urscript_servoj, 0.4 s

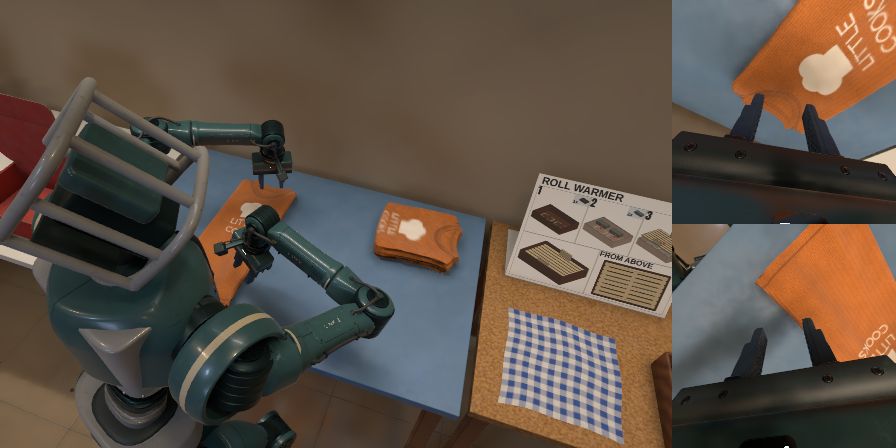R joints 66 12 -80 111 -103 85 -77, 292 79 899, -16 28 -95, 15 96 25, 44. L joints 85 37 -92 76 -102 88 -88, 565 263 904, 6 18 -98, -79 61 6, 48. Torso joints 386. Base. Camera -97 -515 1808, 54 42 -73, 65 -76 4
servoj([1.1522, 0.2085, -1.3985, 1.9440, -1.7961, 1.4900, -1.3448]) # right
rq_move(152) # right
servoj([1.4904, 0.6464, -1.6077, 1.3274, -1.7880, 1.5398, -1.5440]) # left
rq_move(145) # left
set_torso([0.386])
set_base([0.000, 0.000, 0.0000])

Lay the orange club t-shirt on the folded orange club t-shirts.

servoj([1.1518, 0.1813, -1.3366, 1.7936, -1.7784, 1.4619, -1.1936]) # right
rq_move(138) # right
servoj([1.4849, 0.8715, -1.5783, 1.6148, -1.7584, 1.5929, -1.1951]) # left
rq_move(138) # left
set_base([0.000, 0.000, -0.0001])
